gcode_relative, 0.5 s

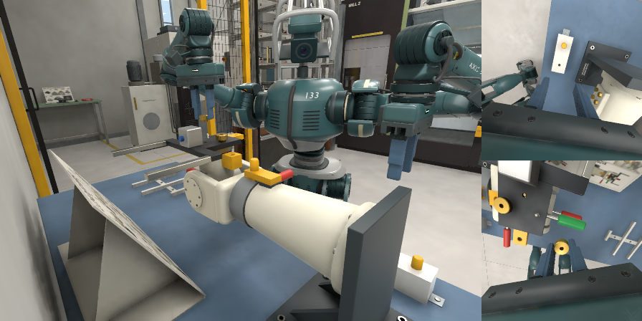R 450 -125 327, 0 1 -100, 19 -98 -1, 25. L 446 317 243, 0 -1 -100, 95 -31 0, 44. Base. Camera 969 290 417, -81 -49 -32, -50 86 -4

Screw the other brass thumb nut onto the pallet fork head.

T1 G91 G1 X38.6 Y32.7 Z8.2 A-0.2 B0.2 C19.6 S0.0
